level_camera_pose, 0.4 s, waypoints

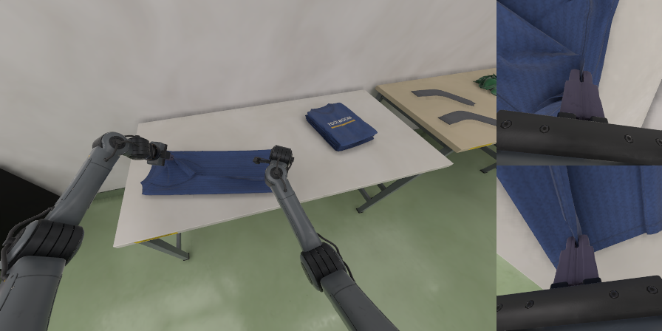R 120 669 403, 2 99 14, 13 -14 98, 3. L -376 622 493, 7 87 50, 11 -50 86, 3. Base. Head 0 54. Camera 1521, 0 81 58, 100 0 0
R530667351502599514513486598003 L406655373507587550511450586003 B500500500 E500500

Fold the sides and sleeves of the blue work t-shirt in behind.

R530668351502599514512486598000 L406658375506587550511450586000 E498500
